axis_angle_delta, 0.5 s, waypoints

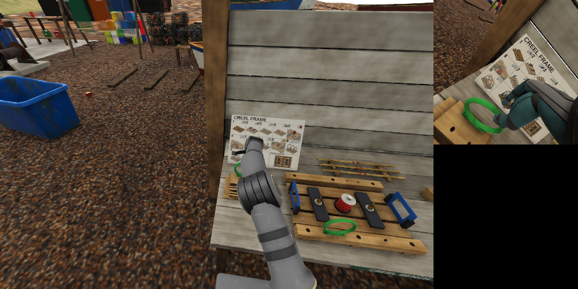R 678 105 170, 0 0 -100, 100 -1 0, 12, tips 12 22 104, 13 57 106, 5 36 62. Base. Camera 24 170 815, 75 10 -65, 13 -99 0

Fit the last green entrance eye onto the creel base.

position: 0.1 -0.1 -1.9; gripper: 0.5; thumb: 0.0 0.4 0.1; index: 0.0 -0.7 0.0; middle: 0.0 0.0 0.0
base: 0.0 0.0 0.0
